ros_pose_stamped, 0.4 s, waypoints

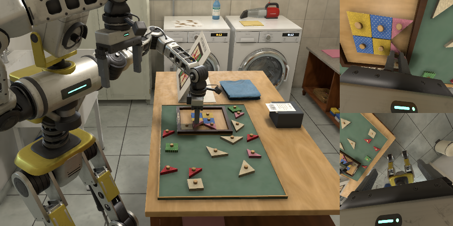R 340 -33 438, 0 0 -100, 0 -100 0, 110. L 288 460 59, 0 1 -100, 47 -88 -1, 12. Base. Camera 876 -600 743, -50 72 -48, 83 56 -1
right_pose: {position: {x: 0.3400, y: -0.0330, z: 0.4382}, orientation: {x: -1.000, y: 0.000, z: 0.000, w: 0.001}}
right_gripper: {position: 0.1100}
left_pose: {position: {x: 0.2877, y: 0.4598, z: 0.0586}, orientation: {x: -0.970, y: -0.242, z: 0.001, w: 0.003}}
left_gripper: {position: 0.0124}
base: {forward: 0.0000, left: 0.0000, turn_left: 0.000}

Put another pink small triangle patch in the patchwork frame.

left_pose: {position: {x: 0.2875, y: 0.4605, z: 0.0518}, orientation: {x: -0.974, y: -0.228, z: 0.001, w: 0.003}}
left_gripper: {position: 0.0004}
base: {forward: -0.0002, left: 0.0000, turn_left: 0.000}
